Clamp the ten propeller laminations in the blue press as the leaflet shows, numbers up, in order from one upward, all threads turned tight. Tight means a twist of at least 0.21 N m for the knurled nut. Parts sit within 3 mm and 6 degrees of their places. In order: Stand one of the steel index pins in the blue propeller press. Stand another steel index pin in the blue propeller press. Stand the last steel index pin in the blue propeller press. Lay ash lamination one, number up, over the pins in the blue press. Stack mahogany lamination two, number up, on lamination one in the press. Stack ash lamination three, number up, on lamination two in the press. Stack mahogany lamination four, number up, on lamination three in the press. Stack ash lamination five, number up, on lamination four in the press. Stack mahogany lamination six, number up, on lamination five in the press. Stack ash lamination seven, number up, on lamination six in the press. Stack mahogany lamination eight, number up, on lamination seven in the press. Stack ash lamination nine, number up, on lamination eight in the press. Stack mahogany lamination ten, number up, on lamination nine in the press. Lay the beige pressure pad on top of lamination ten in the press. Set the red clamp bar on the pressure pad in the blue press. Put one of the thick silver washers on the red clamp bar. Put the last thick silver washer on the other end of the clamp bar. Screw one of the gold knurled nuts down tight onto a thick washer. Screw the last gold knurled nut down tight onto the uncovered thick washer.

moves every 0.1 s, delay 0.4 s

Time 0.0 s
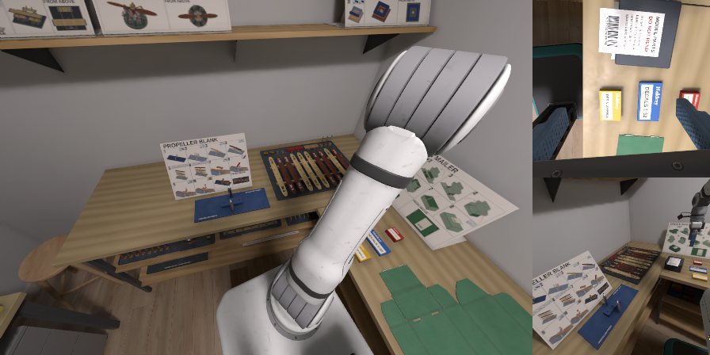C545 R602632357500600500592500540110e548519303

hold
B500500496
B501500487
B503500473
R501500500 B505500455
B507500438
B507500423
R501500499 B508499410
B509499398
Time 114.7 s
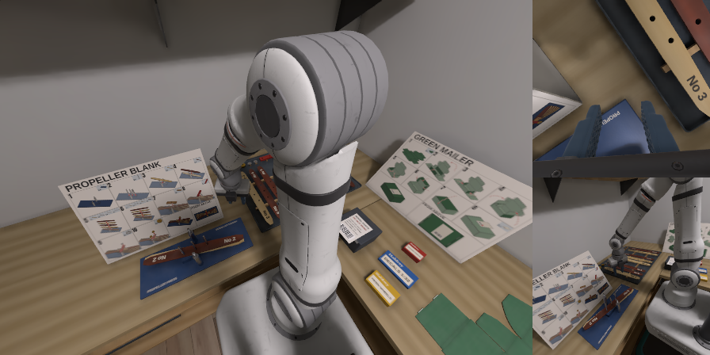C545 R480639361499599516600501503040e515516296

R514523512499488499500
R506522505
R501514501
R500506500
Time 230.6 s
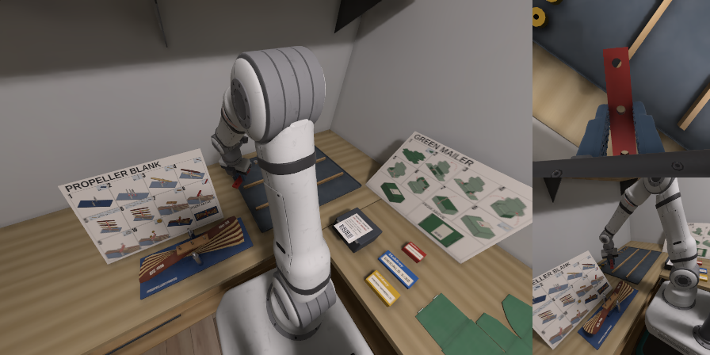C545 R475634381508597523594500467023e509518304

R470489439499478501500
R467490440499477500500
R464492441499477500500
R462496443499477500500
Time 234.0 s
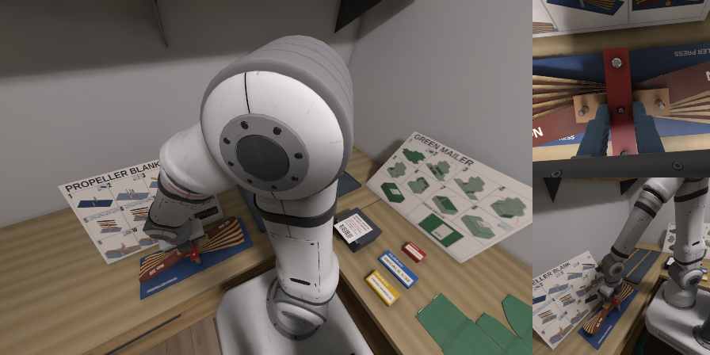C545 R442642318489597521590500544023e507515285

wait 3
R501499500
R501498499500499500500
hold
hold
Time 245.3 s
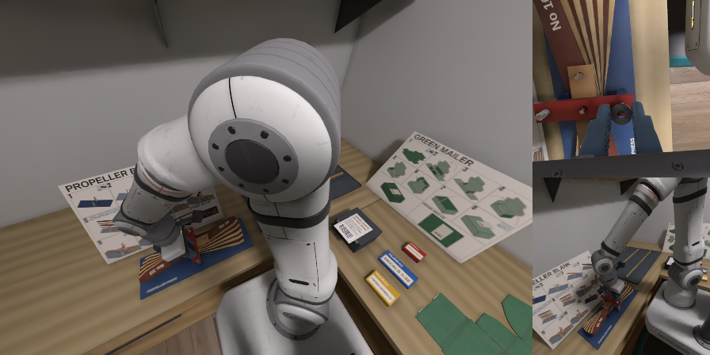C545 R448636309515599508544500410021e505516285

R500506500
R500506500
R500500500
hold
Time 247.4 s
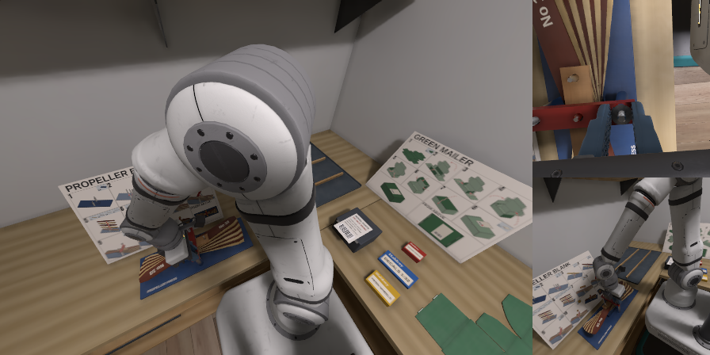C545 R448642309515599508544500410021e501517286

hold
hold
R500500500500500500510
R500500500500500500508
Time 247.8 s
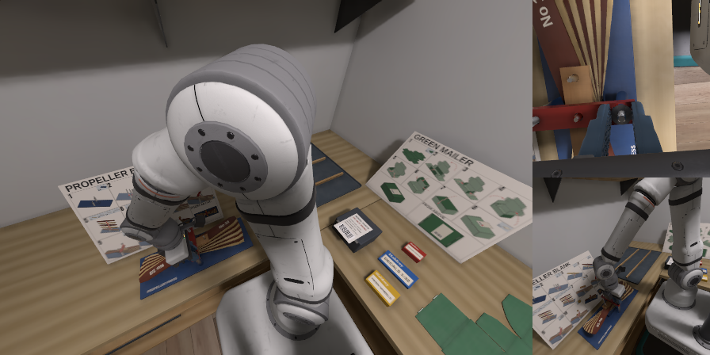C545 R448642309515599508544500410021e501517286

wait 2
R500495500
R500487500
R502478505500498500500
R505473512500496500500
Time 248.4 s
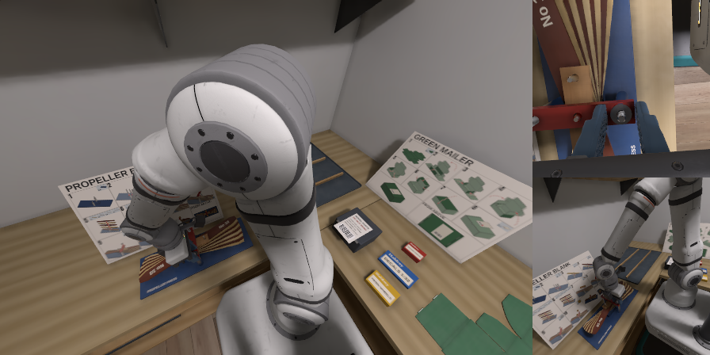C545 R448642309515599508544500410029e501517286

R511476527500491500500
R517485544500485500500
R522495558500480500500
R524502564500478500500
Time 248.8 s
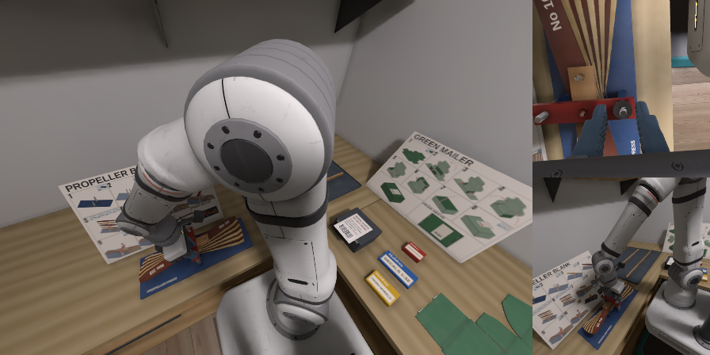C545 R449634311515599508547500412029e507515285

R525504565501477500500
R525504565501476500500
R525504565501476500500
R525504565501477500500
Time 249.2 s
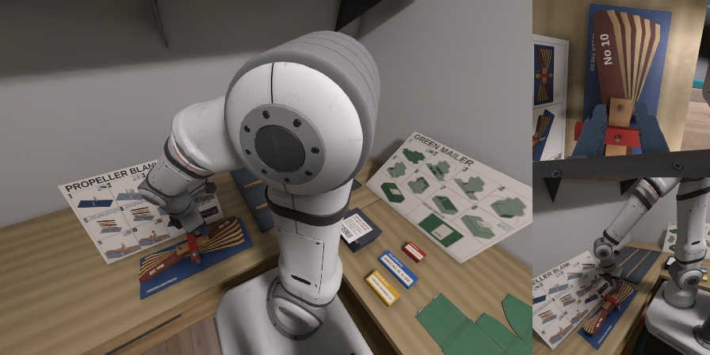C545 R457631332512599511567500426029e512515287

R523504566501477500500
R521505566501477499500
R518507567501477499500
R516509568501477500500
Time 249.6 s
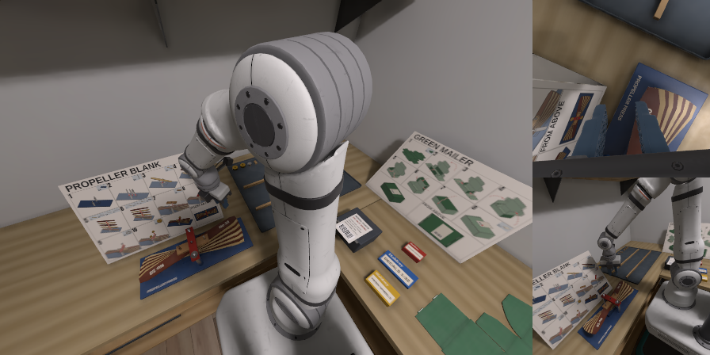C545 R467632357508599514587500451029e511516295

R513510568501477500500
R511511569501477500500
R508512568501477500500
R508511569501478500500
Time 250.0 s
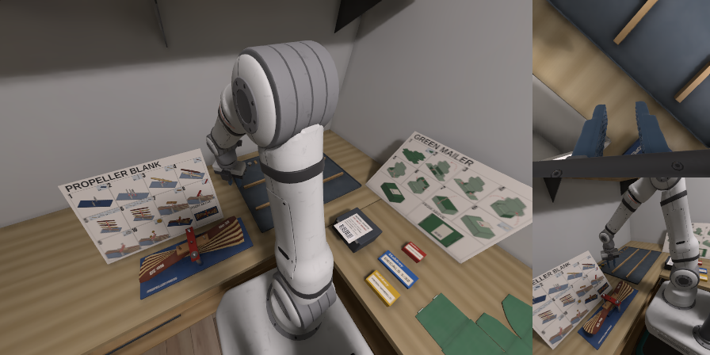C545 R475634384503599516598500480029e508520309

R507511569501478500500
R507512568501478500500
R506517563501479500500
R505523555501482500500
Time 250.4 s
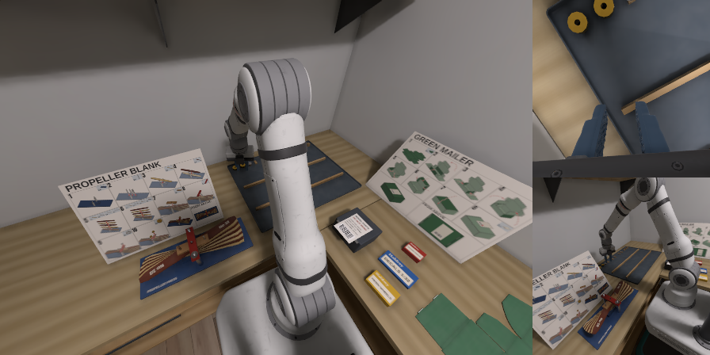C545 R479639411498599517599500511029e507528328

R503527539500487500500
R501527521500493500500
R499520507
R499510501
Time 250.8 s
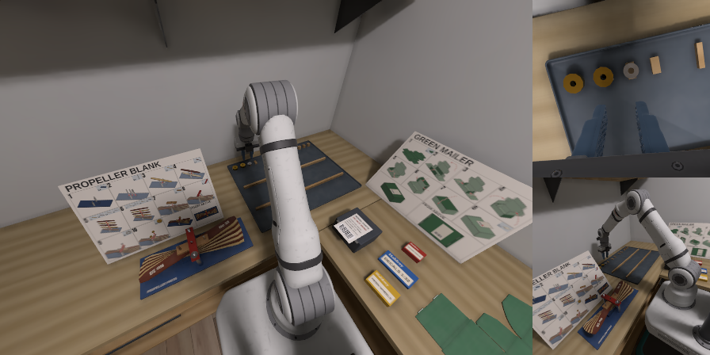C545 R482645436494599516592500539029e506542347

hold
hold
hold
R500506500
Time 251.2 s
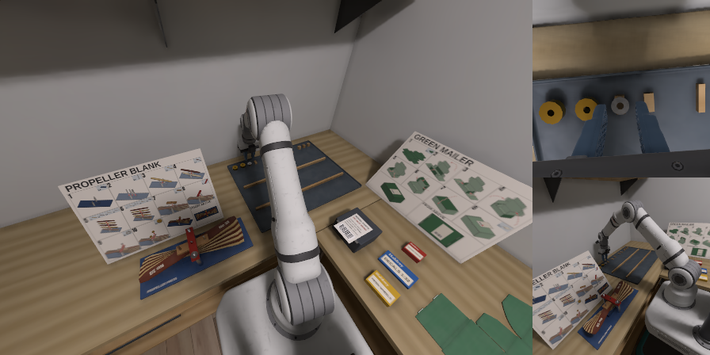C545 R482653441493599515590500544029e506549353

R500513500
R500517500
R500515500
R500510500
R500505499
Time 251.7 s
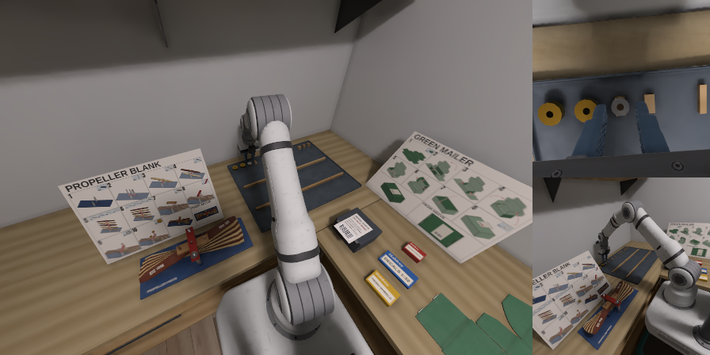C545 R482654441493599515590500544029e506550354

hold
hold
hold
R500500500500500500471
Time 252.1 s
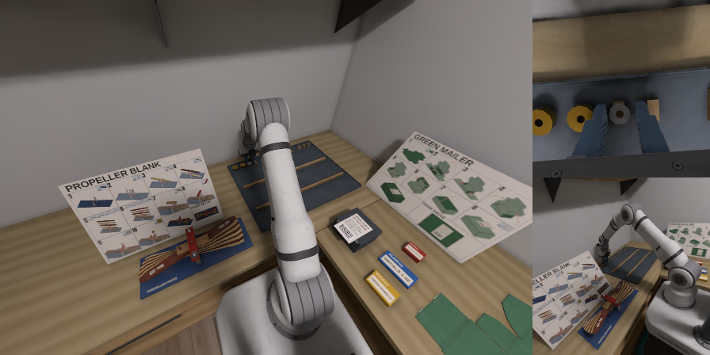C545 R482660441493599515590500544029e505552356

hold
hold
hold
hold
hold
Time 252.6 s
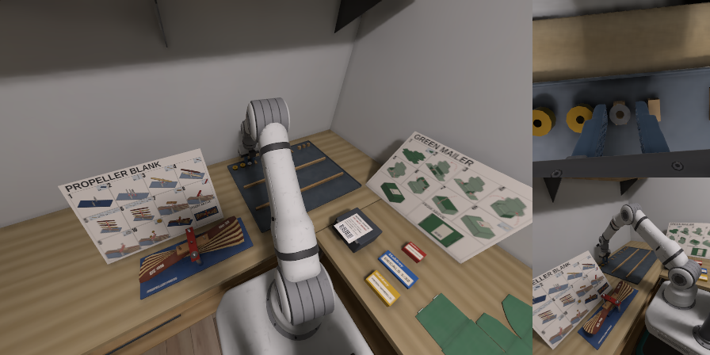C545 R482660441493599515590500544029e505552356

hold
hold
R500491500
R499481498501499500500
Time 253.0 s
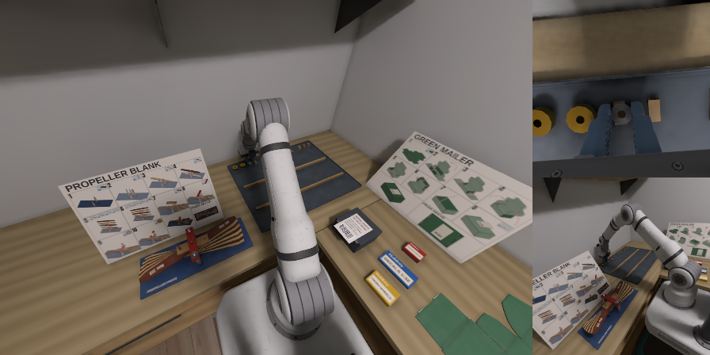C545 R482660441493599515590500544019e505552356

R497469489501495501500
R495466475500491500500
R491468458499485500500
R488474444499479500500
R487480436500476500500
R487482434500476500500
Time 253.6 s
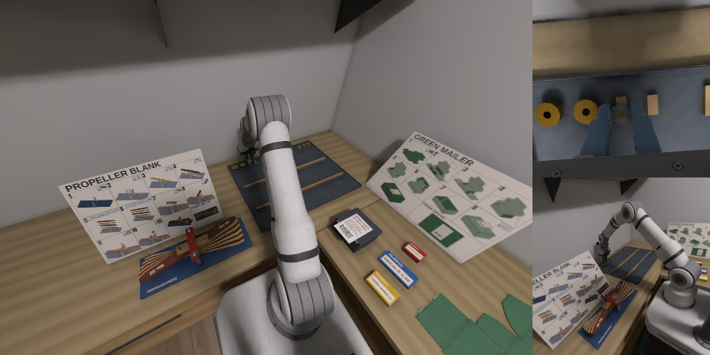C545 R482652438491598516588500548019e506545349

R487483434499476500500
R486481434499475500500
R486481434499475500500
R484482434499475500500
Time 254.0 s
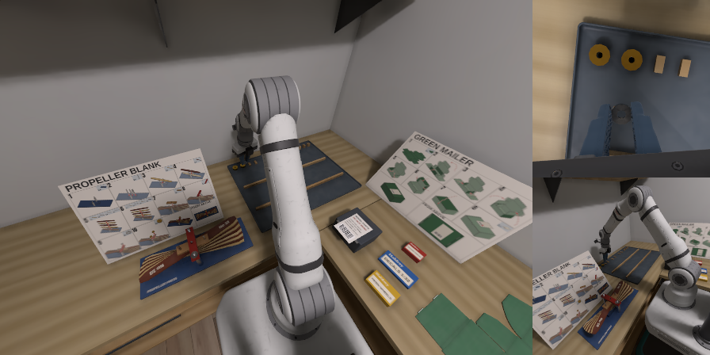C545 R476641413487598513568499573020e507531332

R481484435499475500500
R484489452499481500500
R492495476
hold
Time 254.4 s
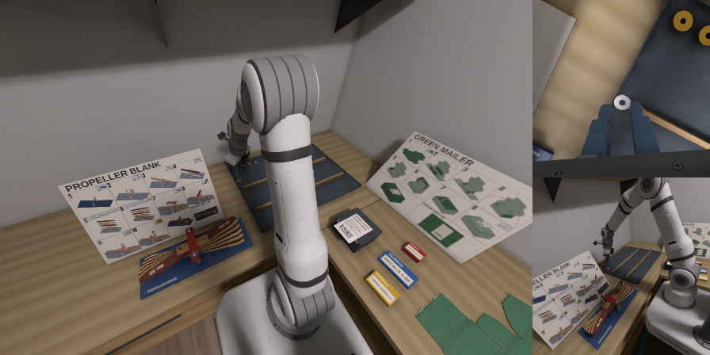C545 R471634390484598508543499590009e510521314

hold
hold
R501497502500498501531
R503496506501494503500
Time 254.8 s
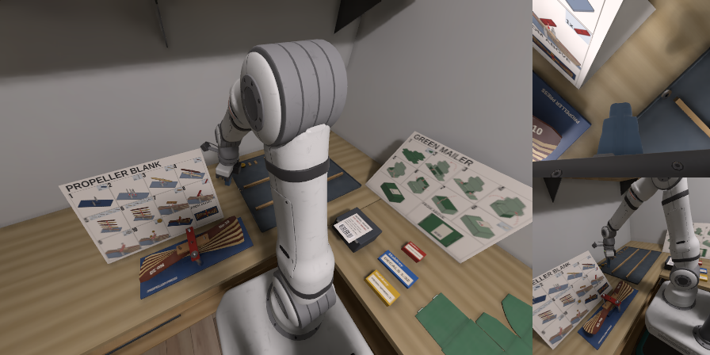C545 R466631374483598504523500597000e511518305

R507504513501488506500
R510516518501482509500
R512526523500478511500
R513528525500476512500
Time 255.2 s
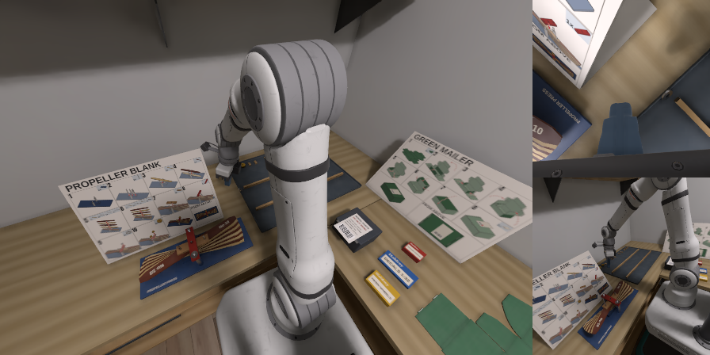C545 R467630375482598504520500598006e512518306

R514527525499475513500
R514525524498475513500
R513523521498477512500
R512523518498480510500
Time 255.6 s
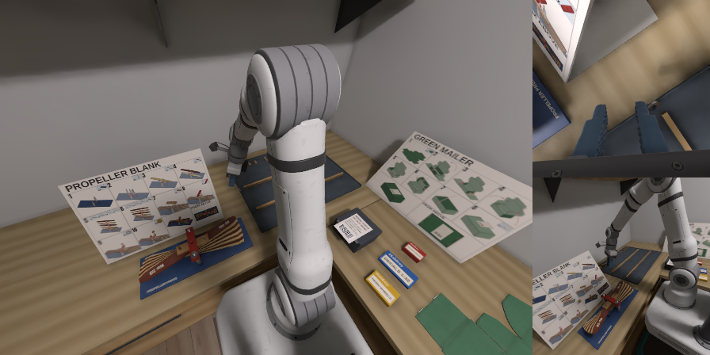C545 R470637382470595498497501600031e512522318

R508522512498486506500
R505521507499492503500
R501513502
hold
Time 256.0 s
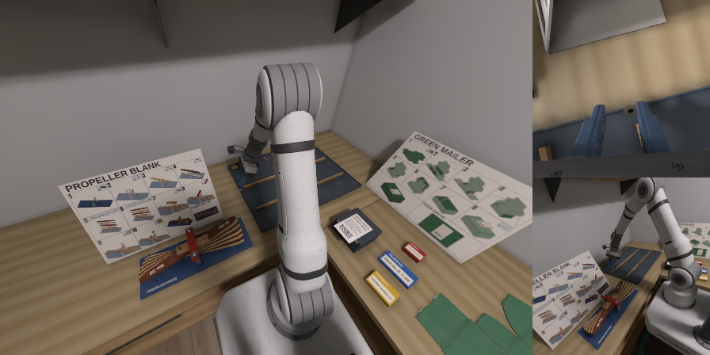C545 R476647391457589484465500594031e514532336

hold
hold
hold
R500501499
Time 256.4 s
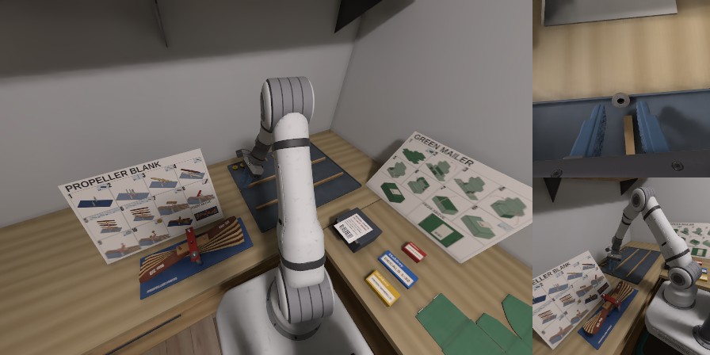C545 R478654394455587478455500589031e514537343

R499503499
R498504499
R498505499
R498505498
R498505498
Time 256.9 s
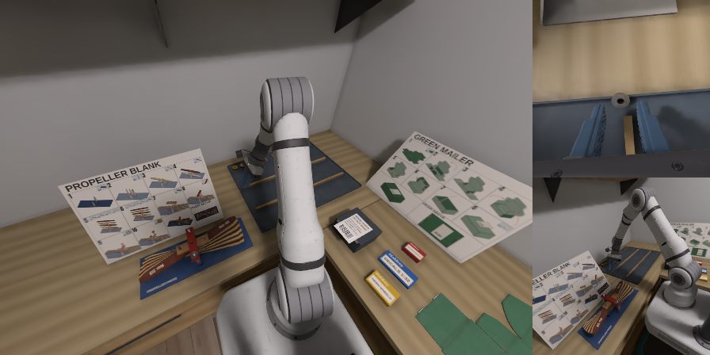C545 R478654394455587478455500589031e514537343

R498505498
R498505498
R497505498
R497505499
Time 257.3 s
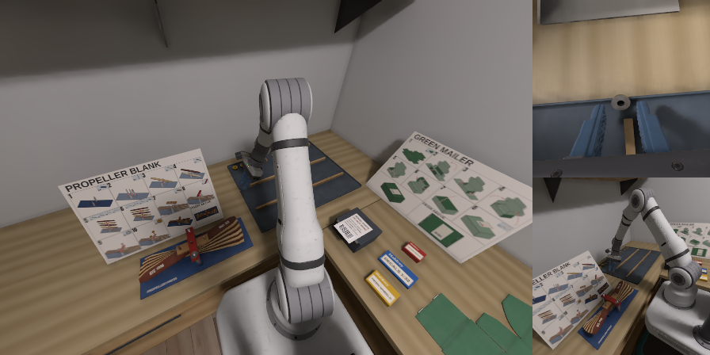C545 R477656393455587478455500589031e513538343

R497505499
R498504498
R497504498
R497504498
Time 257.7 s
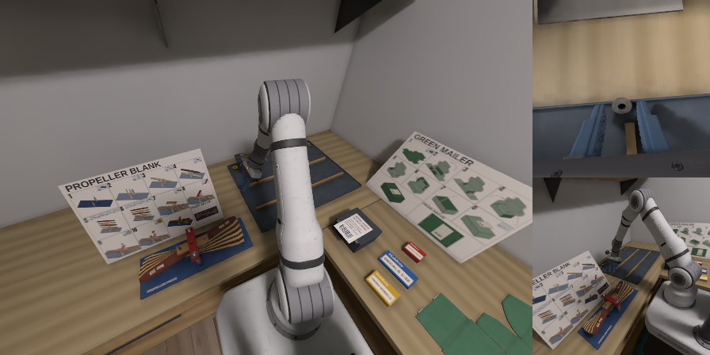C545 R476659393455587478455500589031e513539344

R498504499
hold
R500500500
hold
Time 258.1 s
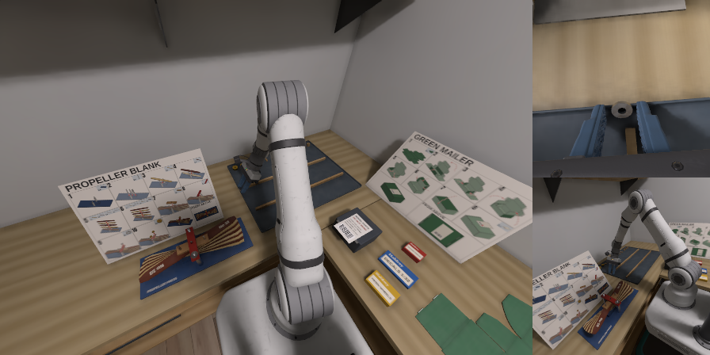C545 R475660392455587478455500589031e512539345

hold
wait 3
R501500500500500500469
hold
hold
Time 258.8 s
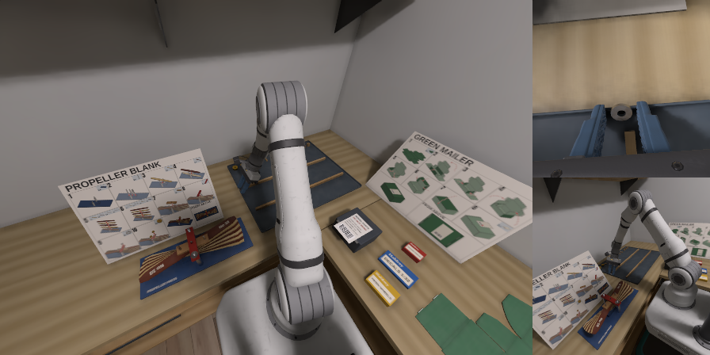C545 R474660392455587478455500589031e512539345

hold
hold
hold
hold
hold
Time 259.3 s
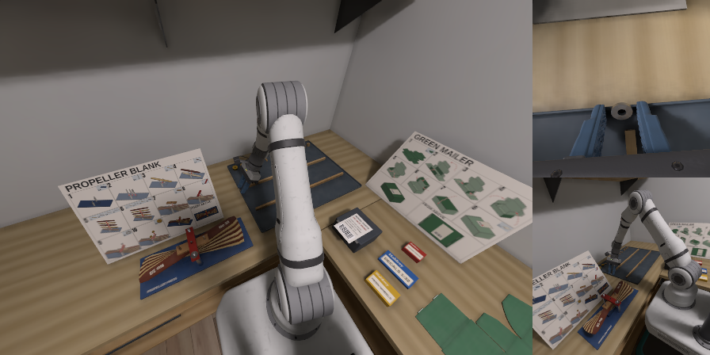C545 R475660392455587478455500589031e512539345

hold
hold
hold
hold
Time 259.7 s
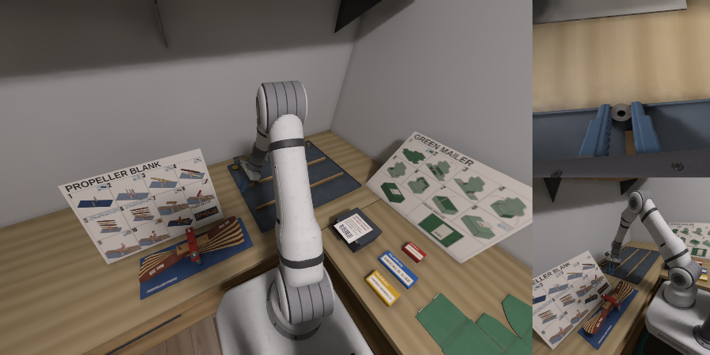C545 R475660392455587478455500589019e512539345

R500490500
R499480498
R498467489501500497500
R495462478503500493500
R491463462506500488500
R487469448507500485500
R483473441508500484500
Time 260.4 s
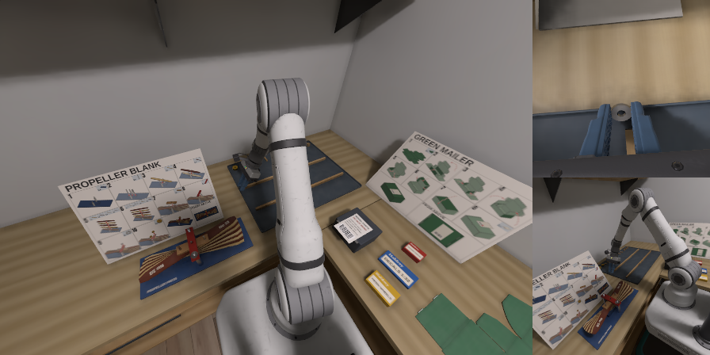C545 R474654391456587478455500589019e512535340

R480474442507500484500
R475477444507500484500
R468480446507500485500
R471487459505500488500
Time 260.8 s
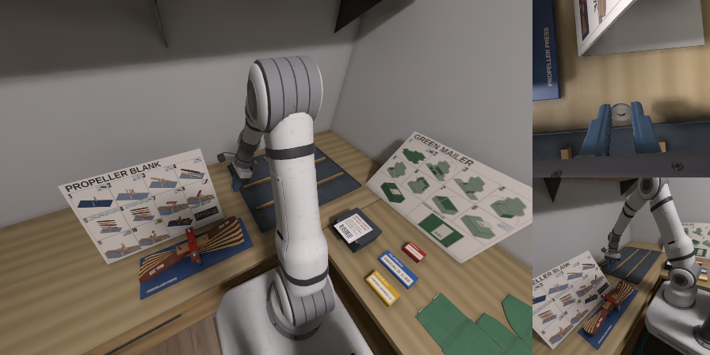C545 R469640373473596487456500590019e510522316

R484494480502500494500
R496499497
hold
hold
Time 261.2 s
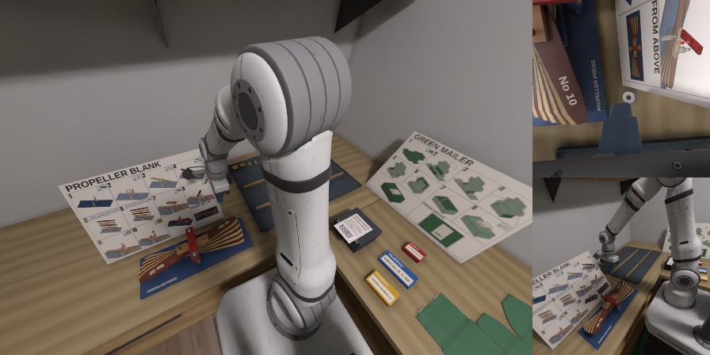C545 R458632352493600497455499589000e509517298

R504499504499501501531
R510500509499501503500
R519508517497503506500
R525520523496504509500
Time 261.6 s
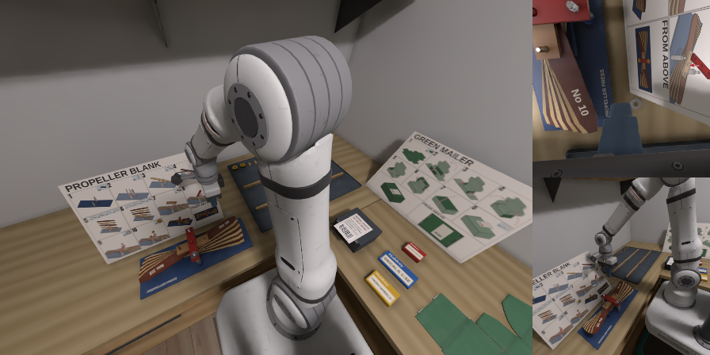C545 R457632351495600497455500590000e509517297

R526531526494505512500
R521535522494505514500
R508536511494504516500
R496535502494503516500
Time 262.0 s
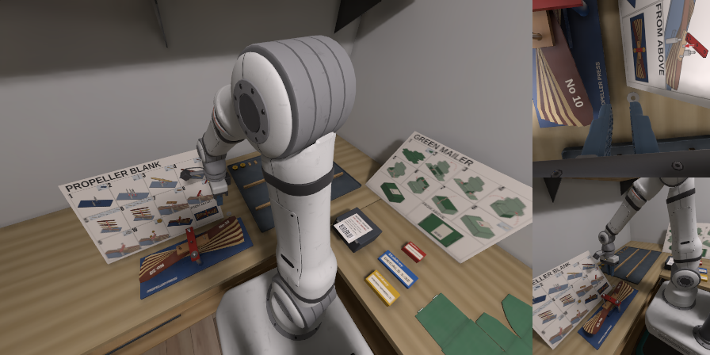C545 R463635357487599494459500591026e510517301

R491529497496502512500
R492522497498501507500
R496511497
hold
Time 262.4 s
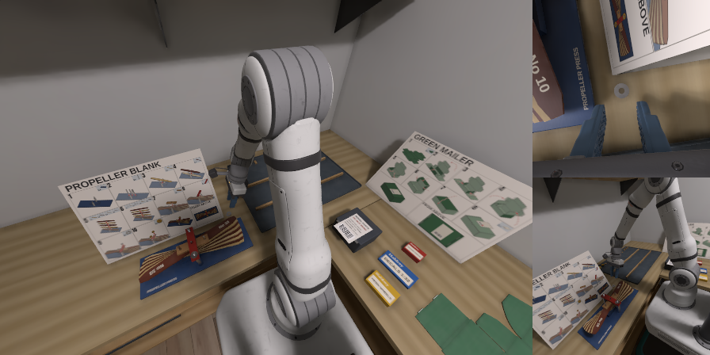C545 R467651362464592486464501593031e509522316

hold
R500500500
hold
R499501500
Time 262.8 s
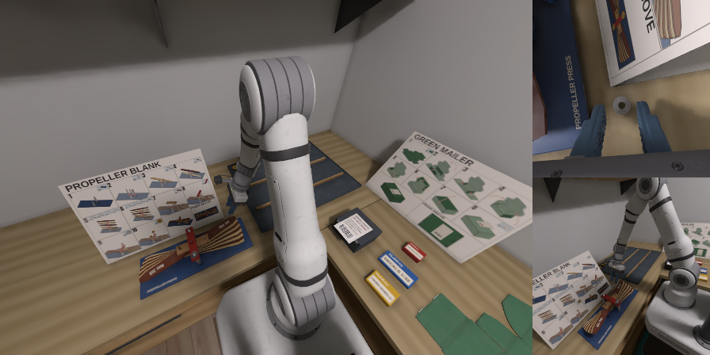C545 R466656361460591485465500594031e508525322

R499502499
R498504499
R498505499
R498505499
